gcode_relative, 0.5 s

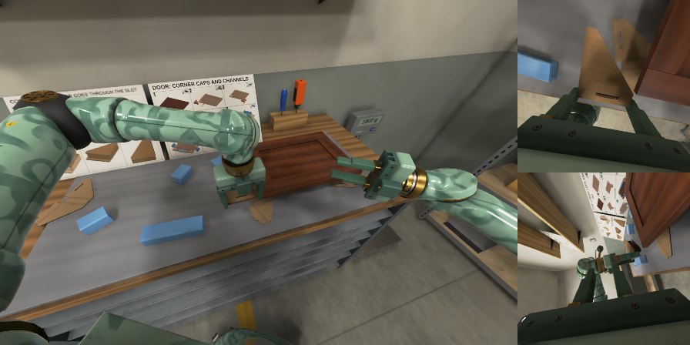R 480 -106 218, 11 99 0, -1 0 -100, 30. L 422 117 110, 0 0 -100, 49 -87 0, 84. Base. Head 12 45. Camera 158 17 494, 69 15 -71, 21 -98 0

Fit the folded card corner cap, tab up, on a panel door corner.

T2 G91 G1 X7.0 Y-17.0 Z-6.0 A12.5 B7.1 C0.3 S78.2
